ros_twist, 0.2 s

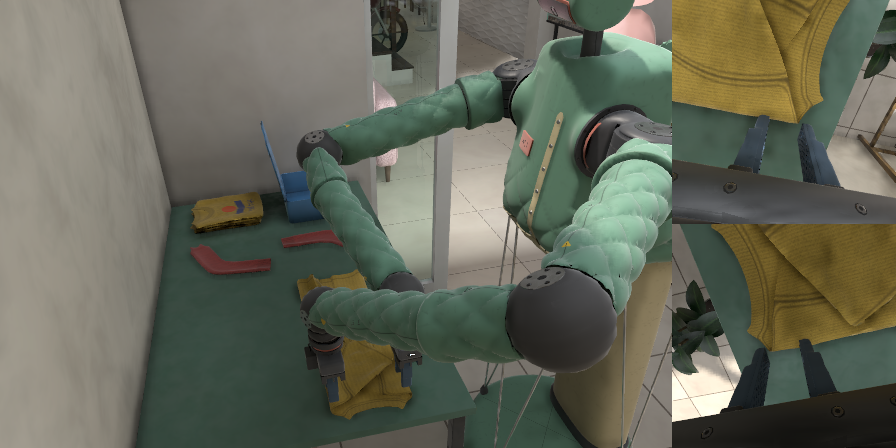R 545 240 57, -1 0 -100, 0 -100 0, 33. L 699 239 54, 0 0 -100, 1 100 0, 31. Base. Camera 791 1054 923, -13 -85 -50, -98 19 -7

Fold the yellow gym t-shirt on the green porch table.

right_twist: {linear: {x: -0.002, y: 0.004, z: -0.007}, angular: {x: 0.00, y: 0.00, z: 0.00}}
right_gripper: {position: 0.033}
left_twist: {linear: {x: 0.000, y: 0.000, z: -0.004}, angular: {x: 0.00, y: 0.00, z: 0.00}}
left_gripper: {position: 0.031}
cmd_vel: {linear: {x: 0.000, y: 0.000}, angular: {z: 0.00}}
